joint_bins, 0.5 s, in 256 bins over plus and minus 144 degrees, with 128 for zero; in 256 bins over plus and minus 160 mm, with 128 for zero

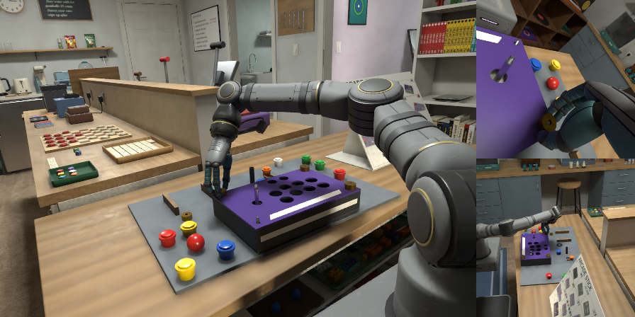R joints 37 70 83 69 -32 90 -91, 505 103 81, 1 0 -100, -52 85 0, 23, tips 13 21 104, 20 57 106, 6 57 105. Torso joints 447. Base. Camera -64 377 358, 83 -47 -31, -51 -86 -6

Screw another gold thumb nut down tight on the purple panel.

128 128 127 127 129 128 128 13 128 135 126 128 125 127 128 124 127 128 128 128 128
